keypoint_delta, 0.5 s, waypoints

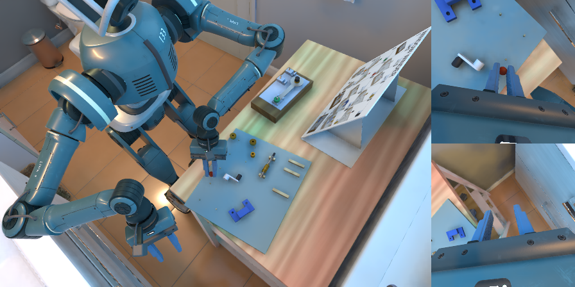R -208 735 126, 23 89 -39, -90 4 -44, 41. L -116 846 391, -5 91 -42, -99 0 11, 14. Base. Camera 894, -10 86 51, 99 12 0

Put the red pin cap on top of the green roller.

R500500500 L561438578543504503515504519 B500500500
